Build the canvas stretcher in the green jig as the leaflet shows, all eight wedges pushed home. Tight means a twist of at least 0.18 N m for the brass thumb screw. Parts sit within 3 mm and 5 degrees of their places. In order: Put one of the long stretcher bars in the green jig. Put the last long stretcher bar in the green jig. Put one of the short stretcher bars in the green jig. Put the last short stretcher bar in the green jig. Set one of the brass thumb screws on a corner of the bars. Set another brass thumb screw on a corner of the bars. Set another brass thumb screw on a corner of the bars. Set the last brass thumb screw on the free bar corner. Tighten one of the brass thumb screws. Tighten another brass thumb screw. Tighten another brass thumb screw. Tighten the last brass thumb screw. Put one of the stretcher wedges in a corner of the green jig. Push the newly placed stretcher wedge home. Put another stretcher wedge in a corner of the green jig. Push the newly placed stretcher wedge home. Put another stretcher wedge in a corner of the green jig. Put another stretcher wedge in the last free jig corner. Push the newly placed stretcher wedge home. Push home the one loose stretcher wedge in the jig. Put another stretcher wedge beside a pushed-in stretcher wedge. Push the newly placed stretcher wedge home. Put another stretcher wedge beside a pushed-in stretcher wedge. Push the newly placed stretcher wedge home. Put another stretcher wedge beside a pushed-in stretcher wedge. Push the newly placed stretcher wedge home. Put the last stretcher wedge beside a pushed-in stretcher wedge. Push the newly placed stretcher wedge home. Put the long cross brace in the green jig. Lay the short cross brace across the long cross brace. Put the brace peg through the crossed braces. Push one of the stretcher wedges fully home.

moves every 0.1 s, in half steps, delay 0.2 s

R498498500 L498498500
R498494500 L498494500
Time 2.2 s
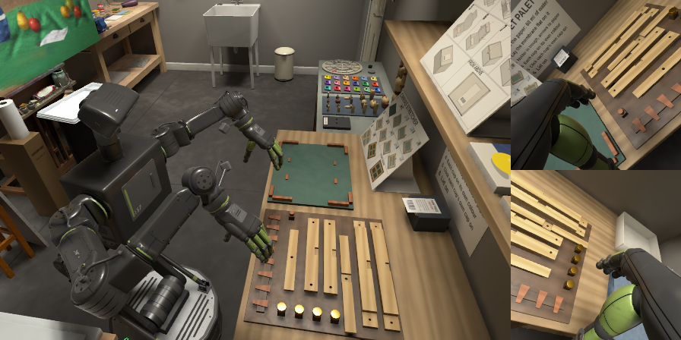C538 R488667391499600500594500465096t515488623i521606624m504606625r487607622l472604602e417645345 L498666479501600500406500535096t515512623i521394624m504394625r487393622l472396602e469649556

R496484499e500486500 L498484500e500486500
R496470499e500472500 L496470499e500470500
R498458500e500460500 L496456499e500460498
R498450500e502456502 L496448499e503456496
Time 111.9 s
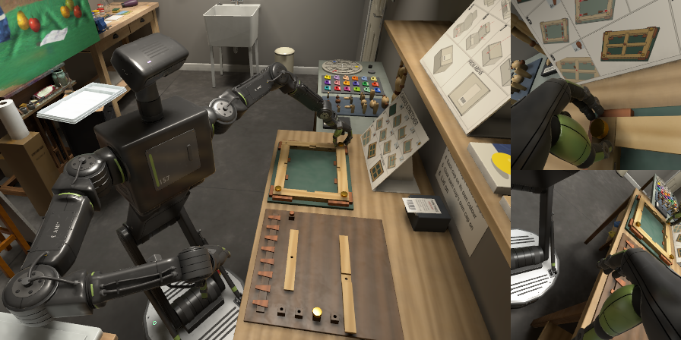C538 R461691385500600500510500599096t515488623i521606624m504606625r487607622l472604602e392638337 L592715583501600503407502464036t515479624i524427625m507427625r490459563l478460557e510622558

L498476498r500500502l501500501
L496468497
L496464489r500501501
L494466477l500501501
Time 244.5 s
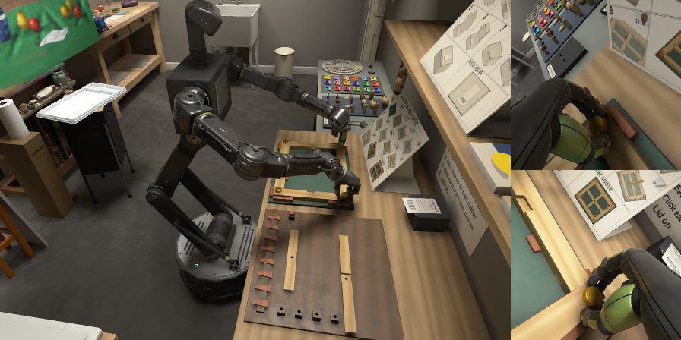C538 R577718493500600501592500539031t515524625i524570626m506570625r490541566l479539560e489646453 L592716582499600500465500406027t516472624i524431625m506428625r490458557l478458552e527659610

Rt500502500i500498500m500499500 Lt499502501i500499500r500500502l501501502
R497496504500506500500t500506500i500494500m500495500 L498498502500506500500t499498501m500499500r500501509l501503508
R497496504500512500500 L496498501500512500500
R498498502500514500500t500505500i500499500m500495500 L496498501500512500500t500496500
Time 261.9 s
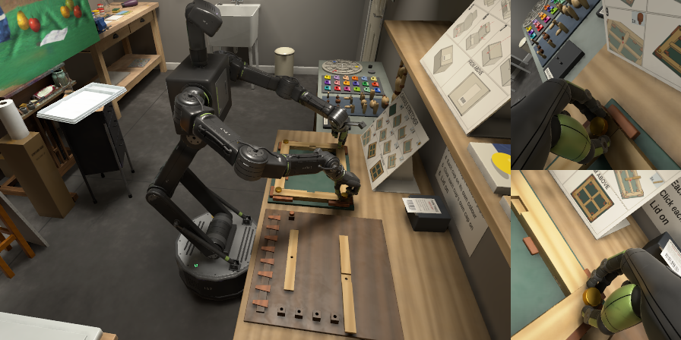C538 R577718493500600501595500532024t515529624i524568625m506567626r490540566l479539559e489646453 L592717583498600500458500409025t515471624i524433626m507430626r490460566l478461559e527658613

R500498502498514500500t501508498i499493499m500493498r500500498l500501498 L498498500498514500500t502481493i498514496m499511496
R497498504500516500500t501513496i499491498m500491497r500500497l500500497 L496496499498516500500r500500497l501499497
R495500503500538502500i499493498e500520508 L496496499500528500500t502484495r500500497l501499497
R495500503500566502500t503515495i499493498m500492497r500500497l501500497e502542519 L496496499500542500500t501485495
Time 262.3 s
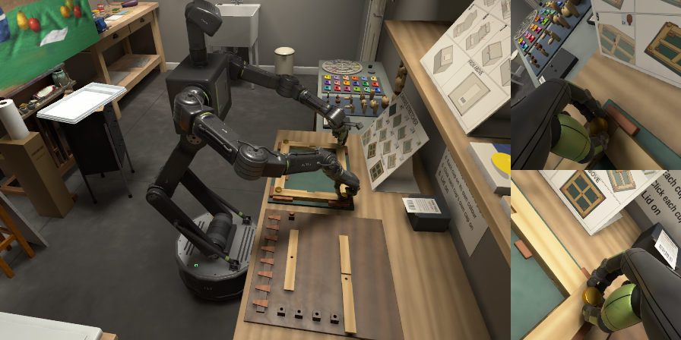C538 R578718494500600500598500521020t515530624i524566625m506565625r490540565l479539558e489646453 L592717583499600500449499414018t515467623i524435625m506432624r490460563l479461557e528658617

R497498504500586500500t503516495i499492498m500491497r500500497 L494496499500542500500r500500497l500500498
R499498504500598500500t503518494i499490497m500490496l501501498 Ll500500498
R501498504498604500500t503519493r500500497l500500498 L496496499498506500500r500499497l500500498
R502498502498604500500l500500498
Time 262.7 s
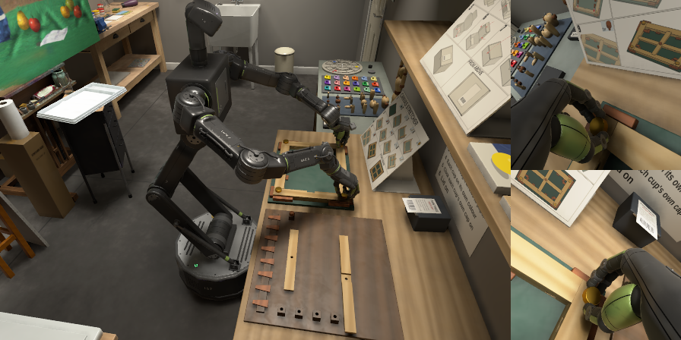C538 R577718494500600501596501471019t515531624i524566625m506565625r491540561l479539555e492654459 L592717583499600501429500430018t516467623i524435626m506432624r490460560l479460554e527657625

R502498502498604500500r500500497l500500498e553512594
R502498502500604500500r499501498l500501498 L496496497500500500500r499499499l500499499
R500498502500584500500e547494595
R498498502500544502500
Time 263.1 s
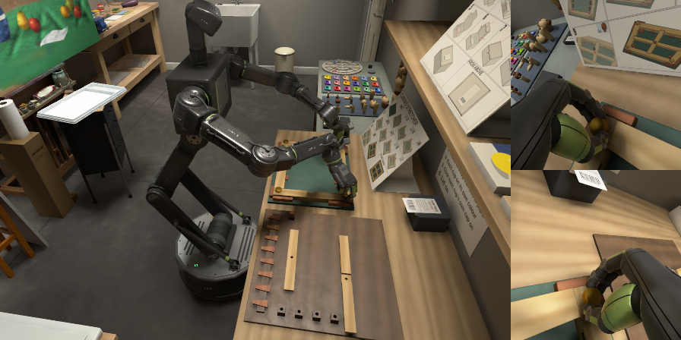C538 R578718494501600500548499412019t514531624i524564625m506564625r491540558l479540553e503657477 L591717583499600500428500431018t516467623i524435626m506432624r490459557l479460552e527658626

Rt505520494i498492498r500501499l500501499 Lr500499499l500499499
R498496500500502500500 L496496497
hold
Ri498491497r500501499
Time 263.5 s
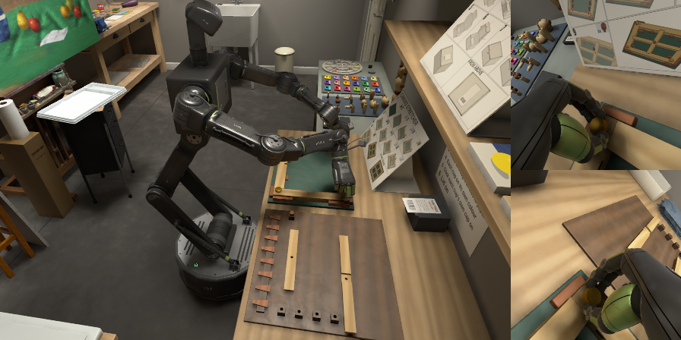C538 R578718494500600499521499402019t514531624i524565625m506565625r490541557l478541551e505656484 L591717583499600501428500431018t516467623i524435626m506432624r490458556l478459551e527658626

R500498500500496500500t502511497i499495499m500495499 L496496497500496500500t500492497i499507498m500505498
R500498500500488500500t500501500i500499500m500499500r500500501 L498496498500488500500t500499500i500501500m500501500
R498498500500466498500t500498500i500502500m500502500r500499501 L498496498500468500500t500502500i500498500m500498500
R498498500500430498500t500496500i500504500m500504500 L500496498500436500500t500503500i500497500m500497500
